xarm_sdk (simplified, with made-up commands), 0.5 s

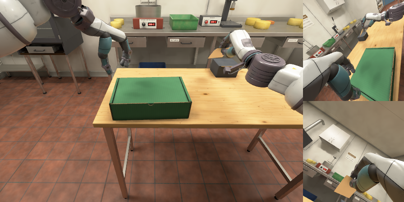R 943 -331 197, 87 1 -50, 50 0 87, 0, tips 21 49 152, 30 64 155, 6 67 154. L 778 126 185, 3 -2 -100, -79 62 -4, 55, tips 21 -19 153, 30 -94 155, 6 -95 154. Base. Head 0 37. Camera 262 0 413, 80 0 -60, 0 -100 0
right.set_servo_cartesian([942.7, -331.4, 197.3, 119.7, -0.2, 90.6])
right.set_gripper_position(0)
right.move_thumb(21.5, 48.7, 152.5)
right.move_index(30.2, 63.9, 154.6)
right.move_middle(6.3, 67.1, 153.6)
left.set_servo_cartesian([778.2, 125.8, 185.2, -177.8, 0.1, -128.2])
left.set_gripper_position(396)
left.move_thumb(21.4, -18.6, 153.1)
left.move_index(29.5, -94.2, 154.5)
left.move_middle(6.2, -94.8, 154.5)
base.move(0.0, 0.0, 0.0)
head.move(0.0, 37.2)

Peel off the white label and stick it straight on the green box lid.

right.set_servo_cartesian([890.6, -259.4, 203.8, 119.7, -0.3, 91.1])
right.move_thumb(23.2, 57.5, 149.6)
right.move_index(29.6, 56.1, 151.6)
right.move_middle(5.6, 64.8, 153.1)
left.set_servo_cartesian([816.0, 123.7, 175.7, -178.8, 0.2, -143.0])
left.set_gripper_position(282)
left.move_thumb(21.4, -26.0, 153.1)
left.move_index(29.5, -84.4, 154.5)
left.move_middle(6.2, -85.1, 154.5)
base.move(0.1, 0.2, 0.0)
